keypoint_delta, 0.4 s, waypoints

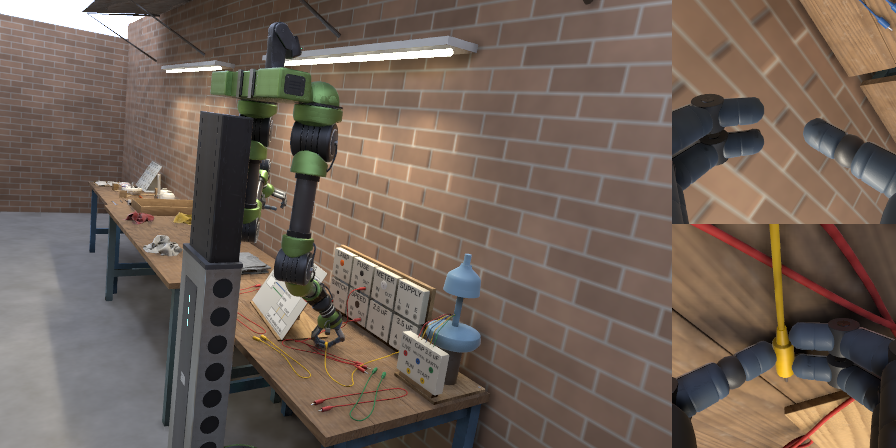R 70 806 1776, 0 98 18, -100 1 -3, 8, tips 0 -13 130, 12 12 130, -12 12 131. L -205 388 2258, 64 66 39, -77 55 33, 24, tips 0 21 130, 12 -20 131, -12 -20 131. Base. Camera 808, 2 19 98, 99 -13 0

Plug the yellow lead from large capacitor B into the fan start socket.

R500503499492499500508499501t500522482i500483488m500482487 L500500500497502502504498499t500500500i500500500m500500500 B500500500
